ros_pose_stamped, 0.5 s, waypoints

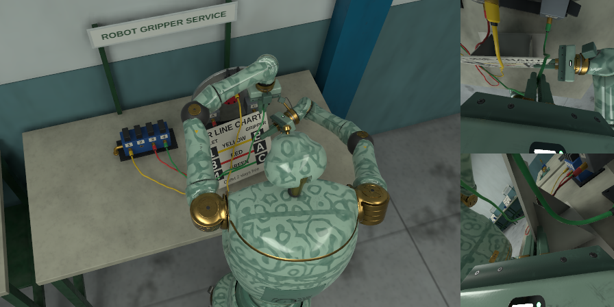R 490 16 140, -46 87 -18, 80 32 -51, 3. L 517 26 278, -6 -1 -100, 17 -99 0, 5. Base. Camera -507 252 1647, 52 -6 -85, -7 -100 3
right_pose: {position: {x: 0.4904, y: 0.0163, z: 0.1398}, orientation: {x: -0.558, y: -0.526, z: -0.172, w: 0.618}}
right_gripper: {position: 0.0026}
left_pose: {position: {x: 0.5171, y: 0.0257, z: 0.2783}, orientation: {x: 0.996, y: 0.085, z: -0.032, w: 0.004}}
left_gripper: {position: 0.0050}
base: {forward: 0.0000, left: 0.0000, turn_left: 0.000}

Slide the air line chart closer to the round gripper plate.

right_pose: {position: {x: 0.4881, y: 0.0306, z: 0.1396}, orientation: {x: -0.552, y: -0.528, z: -0.170, w: 0.622}}
right_gripper: {position: 0.0000}
left_pose: {position: {x: 0.5171, y: 0.0255, z: 0.2785}, orientation: {x: 0.996, y: 0.085, z: -0.032, w: 0.005}}
left_gripper: {position: 0.0001}
